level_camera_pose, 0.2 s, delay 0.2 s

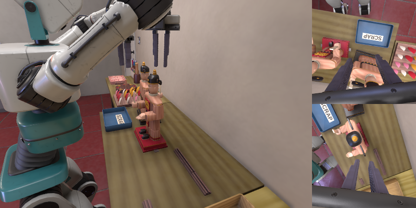R 20 115 647, 1 100 0, 98 0 -21, 25. L -159 160 864, 0 100 0, -61 0 79, 62. Base. Camera 518, 1 41 91, 100 -1 0
R505529412501600500598500479025 L460540466500600500439500579062 B500500500

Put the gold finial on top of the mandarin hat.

R510524397501600500576499435025
